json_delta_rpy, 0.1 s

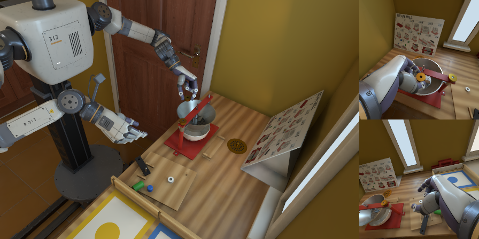R 582 -97 1114, 26 72 -64, 94 -34 1, 25, tips 15 19 125, 15 74 125, 7 43 74, -10 40 66, -21 39 59. L 578 215 1054, 35 -50 -79, -81 -58 0, 13, tips 15 -28 124, 15 -67 125, 7 -45 63, -10 -43 56, -22 -41 51. Base. Camera 960 -500 1686, -36 63 -69, 83 55 8

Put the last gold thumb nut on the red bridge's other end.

{"left": {"position": {"x": 7.6, "y": 21.5, "z": 2.3}, "rotation": {"roll": 0.0, "pitch": 0.1, "yaw": 0.8}, "grip": 0.00}}
